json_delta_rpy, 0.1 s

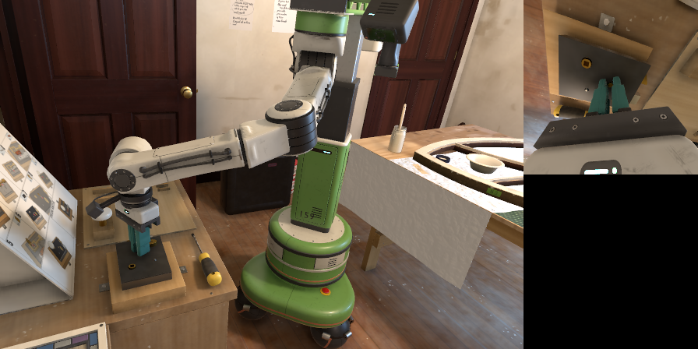R 825 -242 61, 0 1 -100, -29 -96 0, 12. Base. Camera 1368 222 592, -85 -29 -43, -36 93 8

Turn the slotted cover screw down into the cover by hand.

{"arm": {"position": {"x": -0.1, "y": -0.1, "z": 3.5}, "rotation": {"roll": 0.0, "pitch": 0.0, "yaw": 10.7}}}
